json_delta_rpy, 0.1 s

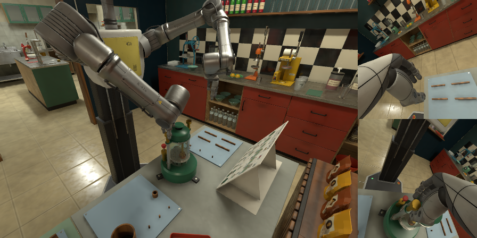R 523 -75 282, 1 2 -100, -85 52 0, 32, tips 15 26 134, 26 75 135, 6 75 136, -11 43 71. L 523 291 353, 0 0 -100, 42 -91 0, 33, tips 14 -26 134, 25 -75 136, 7 -75 135, -11 -44 72. Base. Camera 980 -506 700, -59 65 -48, 74 67 0

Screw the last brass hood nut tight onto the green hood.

{"right": {"rotation": {"roll": 0.0, "pitch": 0.3, "yaw": 11.1}}}
